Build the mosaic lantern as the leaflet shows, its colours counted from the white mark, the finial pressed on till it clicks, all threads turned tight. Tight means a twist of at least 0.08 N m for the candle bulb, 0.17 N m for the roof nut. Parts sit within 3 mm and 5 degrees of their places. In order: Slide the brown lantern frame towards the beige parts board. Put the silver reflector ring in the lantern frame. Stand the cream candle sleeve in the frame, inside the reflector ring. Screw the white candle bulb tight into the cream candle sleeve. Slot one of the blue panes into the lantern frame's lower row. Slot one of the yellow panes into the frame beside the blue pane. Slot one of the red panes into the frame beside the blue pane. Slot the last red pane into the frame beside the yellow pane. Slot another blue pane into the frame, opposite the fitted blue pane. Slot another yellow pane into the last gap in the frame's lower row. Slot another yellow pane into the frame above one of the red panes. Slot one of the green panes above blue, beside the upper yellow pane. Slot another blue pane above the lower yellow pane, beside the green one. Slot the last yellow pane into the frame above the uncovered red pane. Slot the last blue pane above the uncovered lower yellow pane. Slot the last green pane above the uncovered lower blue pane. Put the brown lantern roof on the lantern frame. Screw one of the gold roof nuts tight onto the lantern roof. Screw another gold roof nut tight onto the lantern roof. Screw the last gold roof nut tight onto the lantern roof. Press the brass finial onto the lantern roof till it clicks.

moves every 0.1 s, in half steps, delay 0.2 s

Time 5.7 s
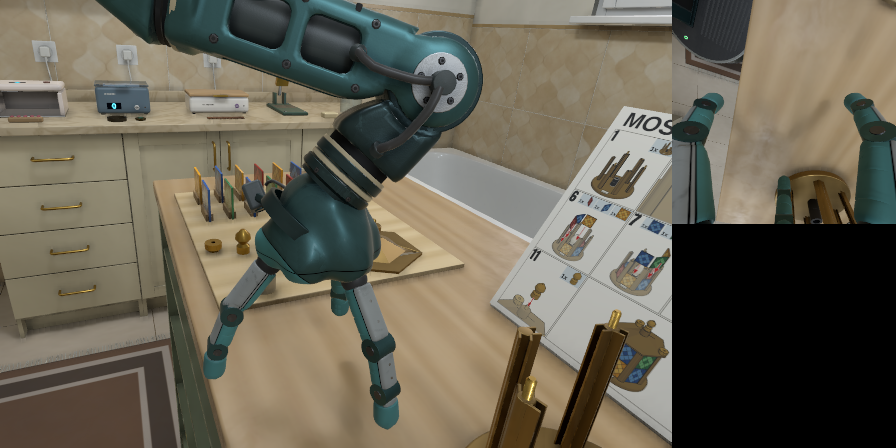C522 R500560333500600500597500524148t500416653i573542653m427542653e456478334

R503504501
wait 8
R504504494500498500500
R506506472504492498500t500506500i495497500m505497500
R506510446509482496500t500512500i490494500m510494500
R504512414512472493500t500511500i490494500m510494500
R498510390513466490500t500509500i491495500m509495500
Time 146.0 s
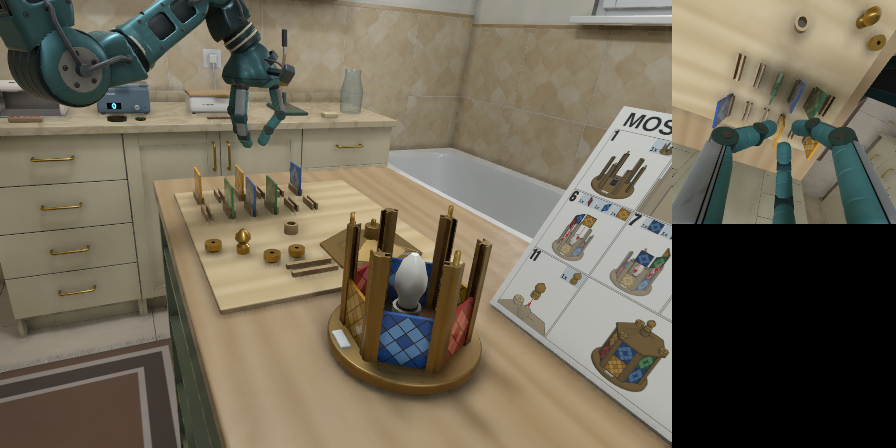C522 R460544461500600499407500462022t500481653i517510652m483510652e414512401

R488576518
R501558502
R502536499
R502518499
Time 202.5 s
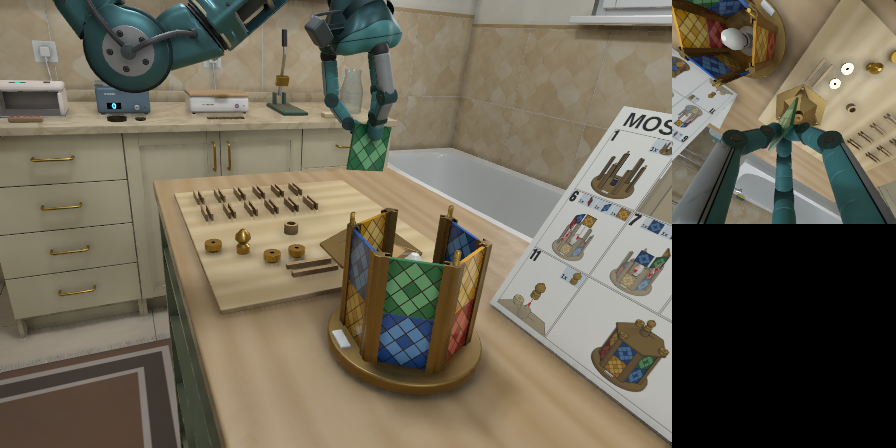C522 R516520393522597497463511592001t500489653i507504651m494504652e443503393

R551498425507568484500i491490493m510488492
R533524448507556491500i491490493m510488492
R516542472507538495500i491490493m510488492
R505544491504518498500i491490493m509488492
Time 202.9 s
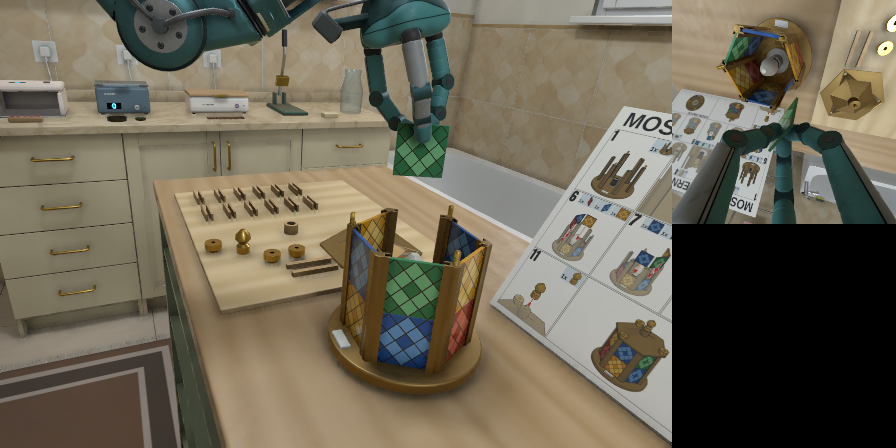C522 R527519377529595489511508599001t500489653i507504651m494504652e454497390

R500534500i491490493m509488492
R499520503i492490493m509488492
R500510500t500517491i492490494m509488493
R500506500i492490494m509488493
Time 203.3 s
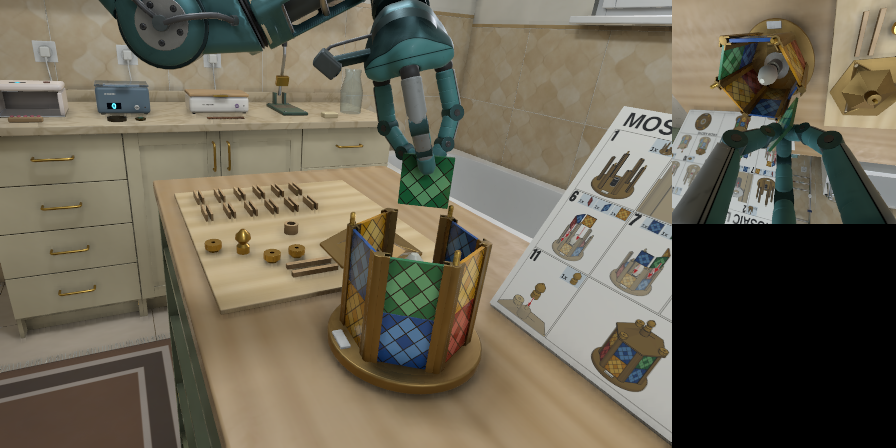C522 R527526376529595488519506598001t500489653i507504651m493504651e453497389

R500504500i492490494m509488493
Ri492490494m509488493
Ri492490493m508488492
Ri492490494m508488493
Ri493490494m508487492
Ri493490494m508487492
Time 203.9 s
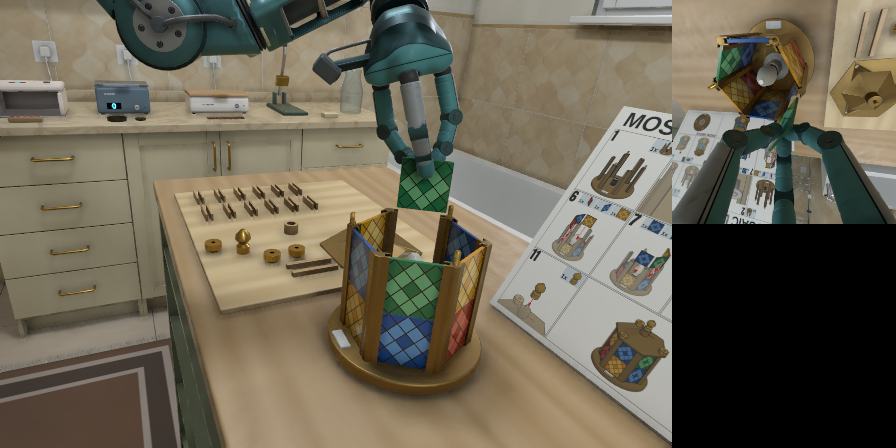C522 R527526376529595488519506598001t500489653i507504651m493504652e453497389

Rt500517490i493490494m508487492
Ri493490494m508487493
R499504503501502502500i493490494m508487493
R499506503i493490494m508487493
R498510501i494489495m508487493
R500514500i494489495m508487493
R500518500i494489494m508488493
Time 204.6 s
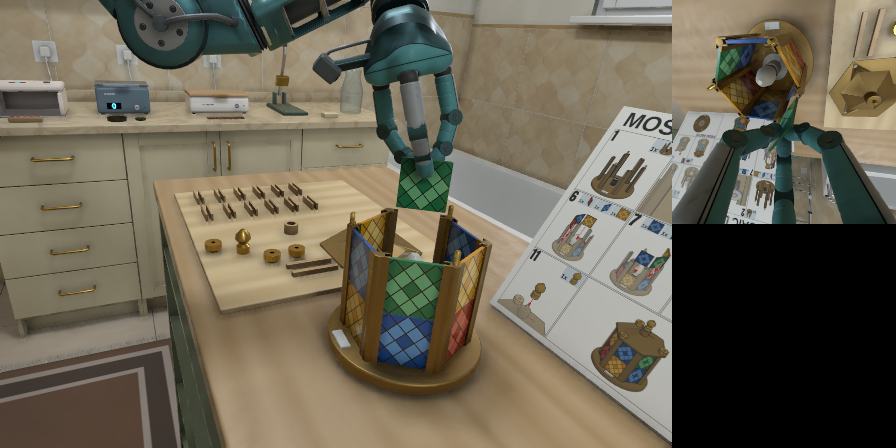C522 R527527376528595488519506598001t500489653i507504651m493504652e453497389

R500514500i494489494m508488493
Ri494489494m508488493
Ri494489494m508488493
R500502500i494489494m508488493
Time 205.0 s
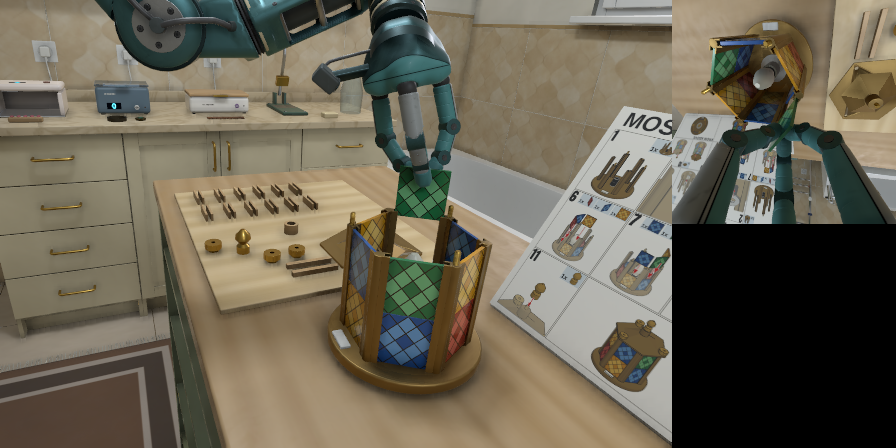C522 R527529376528595488519506598001t500489653i507504651m493504652e453498389

Ri494489494m508488493
R500516500i495489494m507488493
R500540500i495488495m507488493
R500558500i495488495m507488493
R500560500i495488495m507488493
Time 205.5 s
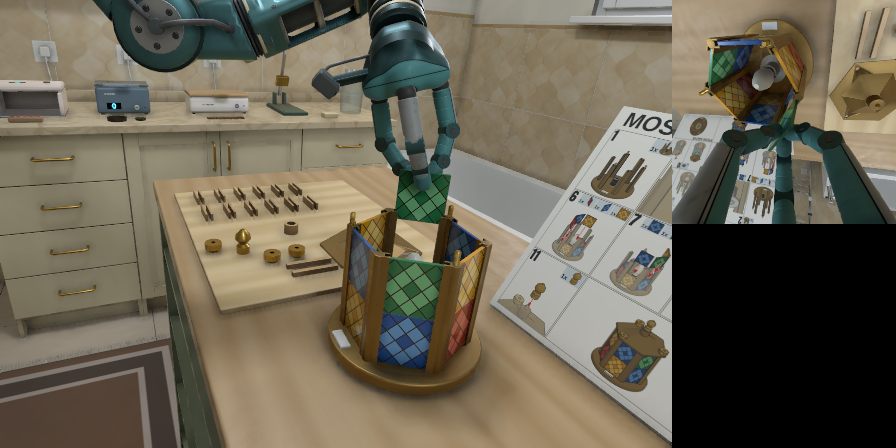C522 R527533376528595488519506598001t500489653i507504651m493504652e452498389

R500550500i495488495m507488493
R500534500i495488495m507488493
R500518500t499518490i495488495m507488493
Ri495488495m507488493
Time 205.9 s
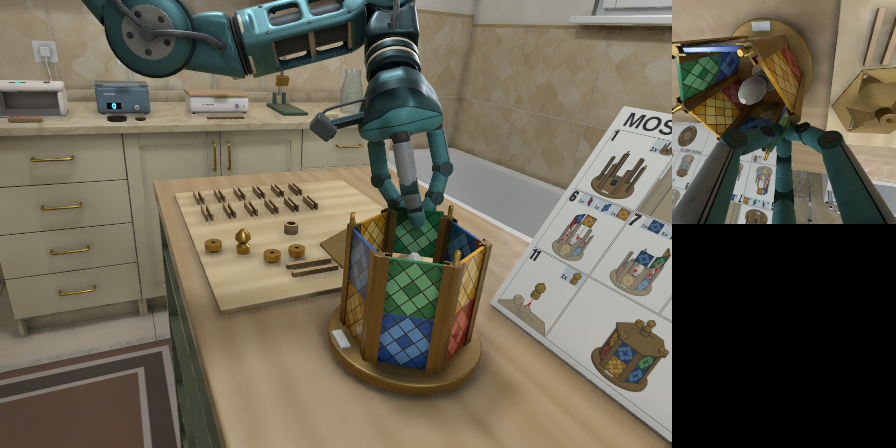C522 R527543376528595488519506598001t500489653i507504651m493504652e450500388

R500504500i495488495m507488493
Rt499518490i495488495m508488494
Rt499518490i495489495m508488494
Rt500509496i497495498m504494497
R501502502500498500500t500500499i499500500m500500499
Rt500499500i501500500m499501500
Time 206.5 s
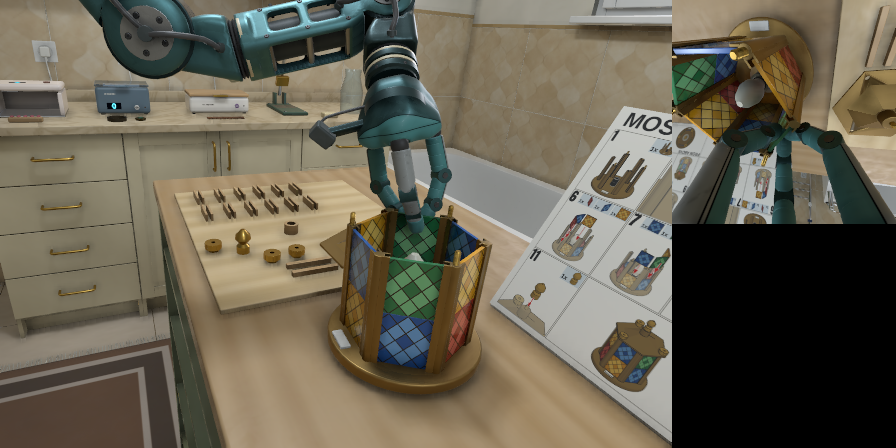C522 R527543376528595488519506598001t500489653i507504651m493504652e450500388

R500500500498496501500t500499500i502501500m498501500
Rt500499500i502501500m498501500
R500498500498498501500t500498500i503502500m498501500
R500484500500498500500t500492499i509505500m492505500
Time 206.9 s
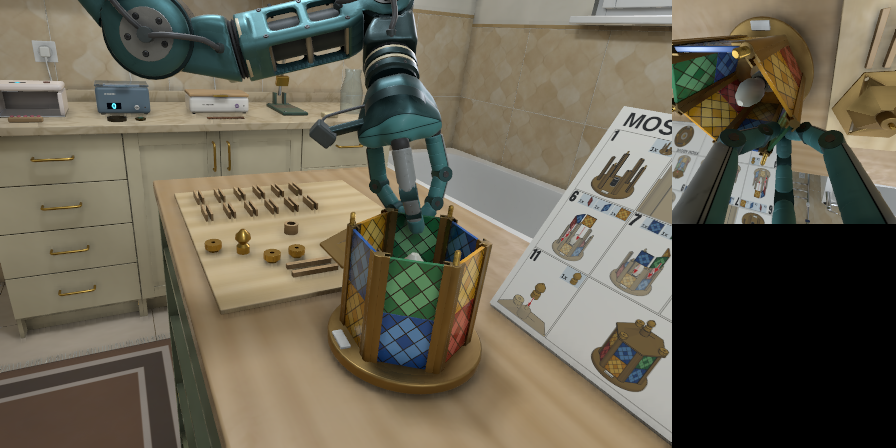C522 R527543376528595488517507598006t500486654i509505651m491505652e450500388

R502458499t500488499i515509501m487507501
R499444509501496502500t500487499i514508501m486508501
R498446527500494506500
R493472557501488513500m494503500
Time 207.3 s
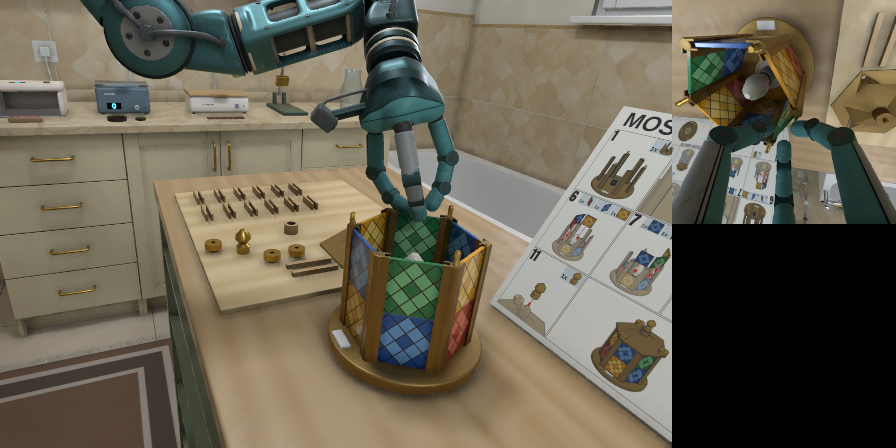C522 R527536377528595489515507599031t500475653i521512652m481511652e451499389

R489508589504482520500t500499500
R484538608505478524500
R482550613506478526500
R481556605507482523500
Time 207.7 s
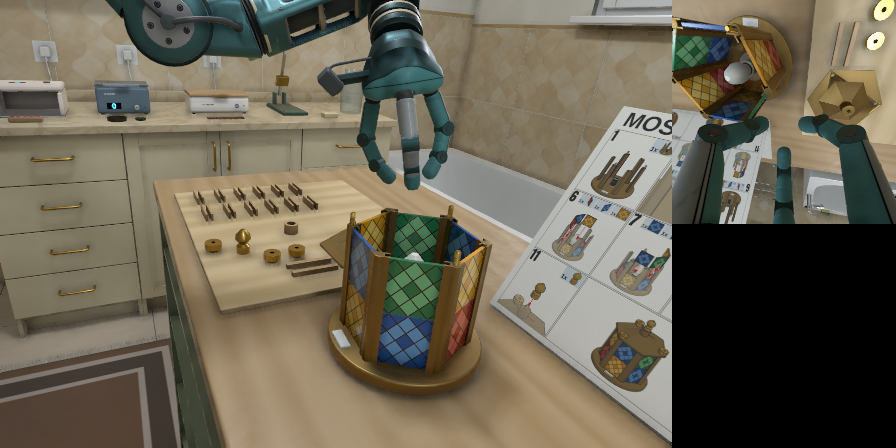C522 R524535393517598493503506600041t500471653i525514652m475514653e454496396

R480562595507486523500
R484564571507490517500
R491560542506494508500
R497550519503496503500
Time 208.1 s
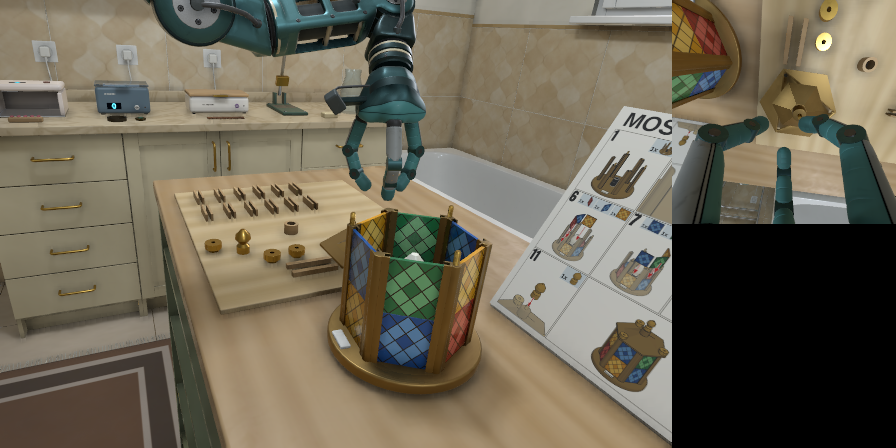C522 R520547412502600499492502600041t500471653i525514652m475514653e457490404

R500534506
R501518502
hold
hold
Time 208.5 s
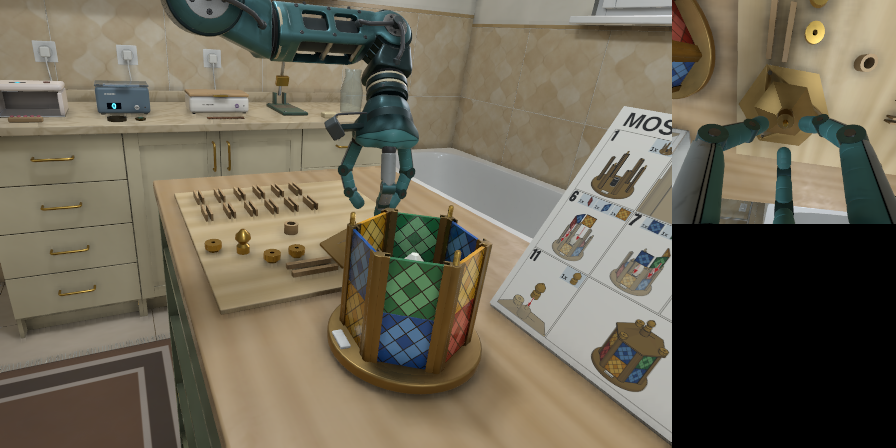C522 R520554415500600500490500599041t500471653i525514652m475514653e458488405

hold
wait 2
R501516502
R501532502501500502500
R501540502
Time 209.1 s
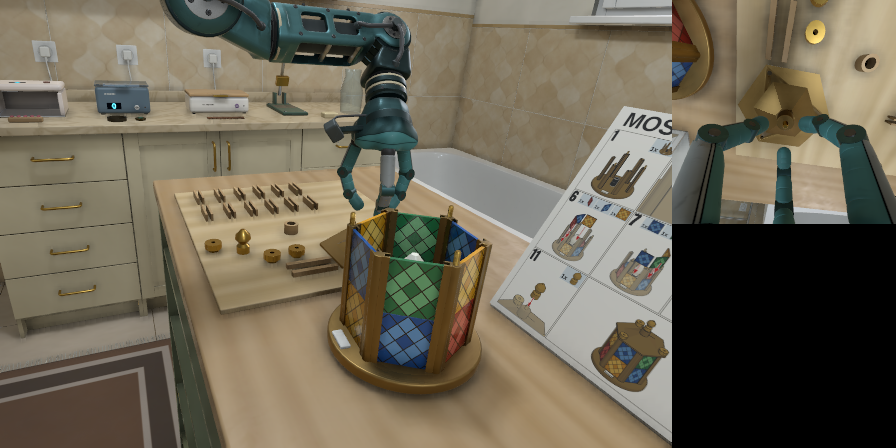C522 R520555415500600500490500599041t500471653i525514652m475514653e458488405

R500538500
R501530502
R503520501
R503510501
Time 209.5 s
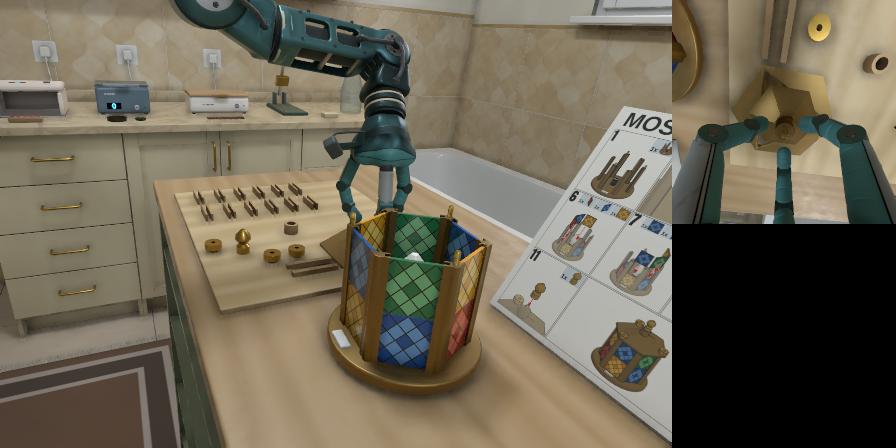C522 R519562415499600500490500599041t500471653i525514652m475514653e461486406

hold
hold
hold
hold
Rt500505500i496498500m504497500
